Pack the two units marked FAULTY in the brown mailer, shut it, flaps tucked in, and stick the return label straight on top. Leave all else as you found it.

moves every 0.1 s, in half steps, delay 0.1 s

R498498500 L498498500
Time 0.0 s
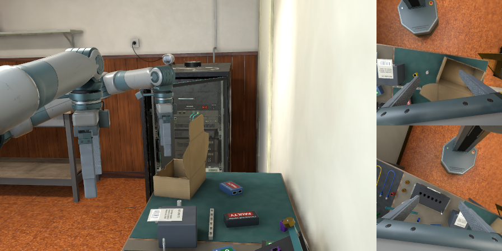C513 R442576440500600500484500599128e417522360 L476593560500600500484500599128e408537610

R498496500 L498496500
R498490500e504492501 L498490500e503494496
R496480501e504482501 L498480500e504484498
R496468501e504470501 L498468500e504470498
R496456501e502460502 L496456501e504460498
R498446500e502452504 L496446501e503452496
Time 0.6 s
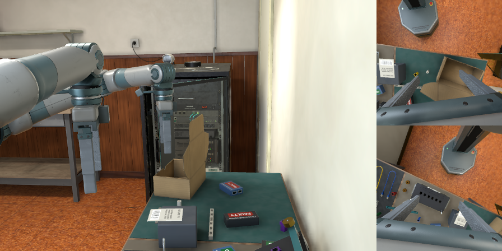C513 R442572440500600500484500599128e418518360 L476589560500600500484500599128e408533610

R498436500e502446504 L496436501e503446496
R498430500e503440506 L498430500e503440494
R498434500e502442504 L498432500e503442496
R496438501e502444504 L498438500e503444496
R496442501e504446503 L496442501e503448496
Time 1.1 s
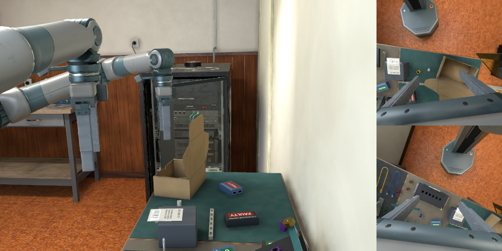C513 R442559439500600500484500599128e417507360 L476576560500600500484500599128e408521610

R498442502e504446503 L498444500e503448496
R498444502e504446503 L498444500e504448498
R498444500e504446503 L498444500e504446498
R496442501e502444502 L496440501e504444498
R496442501e502444502 L496442501e504446498
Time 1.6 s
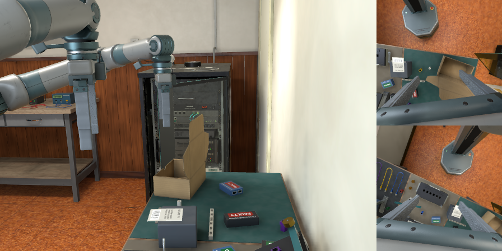C513 R442548440500600500484500599128e417495360 L476565560500600500484500599128e408510610

R496440501e502444504 L496440501e503446496
R498446500e504448503 L498446500e504450498
R498444500e504448503 L498444500e503448496
R498446500e504448503 L498446500e503448496
R498442500e504446503 L498442500e503448496
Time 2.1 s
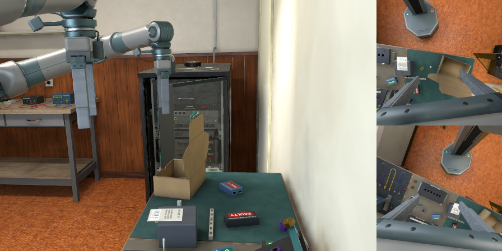C513 R442537440500600500484500599128e417484360 L476554560500600500484500599128e408499610

R496440501e504444503 L496442501e503446496
R496440501e504444503 L496440501e503446496
R496442501e504444503 L496442501e503446496
R498444500e504446503 L498442500e503446496
R498442500e504446503 L498442500e503446496
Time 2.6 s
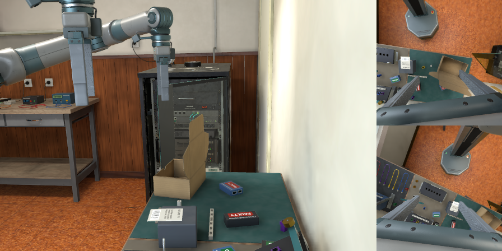C513 R442526440500600500484500599128e417475360 L476543560500600500484500599128e408490610

R498442500e504446503 L498442500e503446496
R496444501e504446503 L496444501e504448498
R496442501e504444503 L496444501e504446498
R496442501e504444503 L496444501e504446498
R496446501e504444501 L498446500e504446498
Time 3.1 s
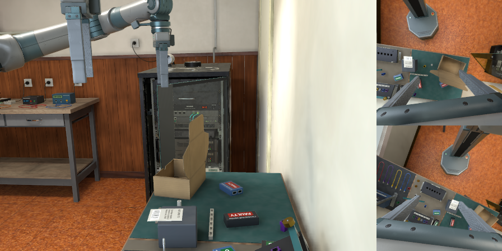C513 R442514439500600500484500599128e417461360 L476531560500600500484500599128e408476610

R496454501e504450501 L498452500e506452497
R498464500e504460501 L498464500e504462498
R498476500 L496476501
hold
hold
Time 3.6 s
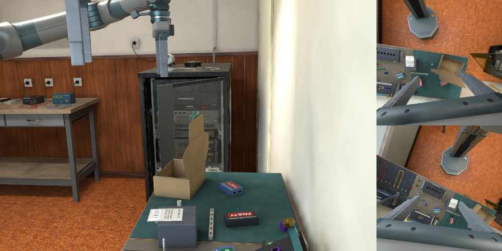C513 R442507439500600500484500599128e417454359 L476525560500600500484500599128e408469610

L498494500
hold
hold
hold
hold
B503503501
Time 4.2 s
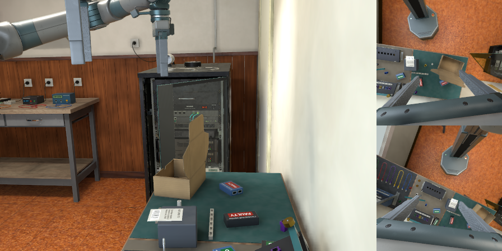C513 R442507439500600500484500599128e417454360 L476524560500600500484500599128e408469610

B509511502
B517520503
B524529503
B530536505
R502498512 B535543507
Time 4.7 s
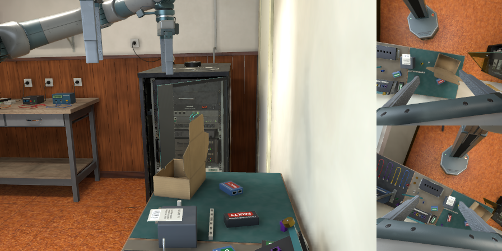C513 R450507453500600500483500599128e427454374 L483524574500600500483500599128e414469624

B539548507
B541550507
B542551507
B542551508
B540549507
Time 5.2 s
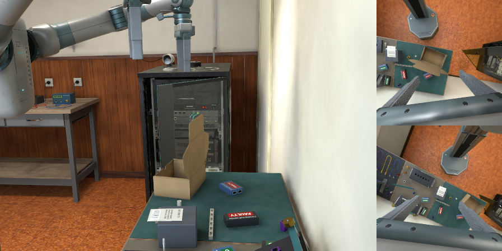C513 R468507487500600500481500598128e447454406 L497524609500600500480500598128e427469656

B537545507
B533540506
B528534505
B521526504
B514517503
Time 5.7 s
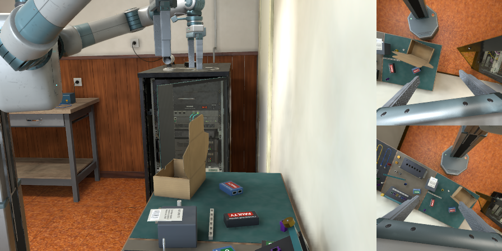C513 R482507514500600499478500598128e461454431 L508525636500600500478500598128e436469681

B507508502
hold
hold
hold
hold
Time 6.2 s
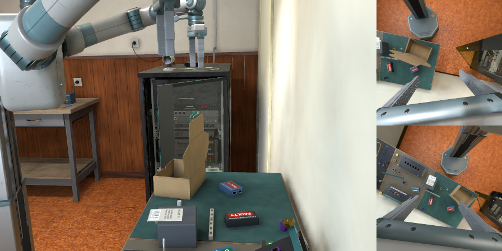C513 R482507515500600500478500598128e462454434 L508524637500600500478500598128e437468684

hold
hold
hold
hold
hold
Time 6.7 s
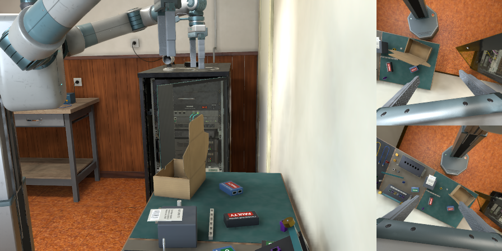C513 R483507516500600500478500598128e463454434 L509524638500600500478500598128e437469684

hold
hold
hold
R505510507500504500500 L498504500498504498460
R512526515500508498500 L500508498498512496460
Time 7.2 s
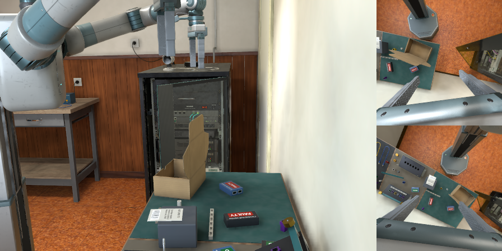C513 R483507516500600500479500598128e463454434 L509524638500600500478500598110e437469684

R526554527500518498500 L501516496493522495460
R537578540498524496460 L505524493491532493460
R548598548498532496460e549526550 L507532491489540491460
R555608555497536494468e552528558 L511536489489544489475
R558614557497538494500e554532564 L509538489488546487500
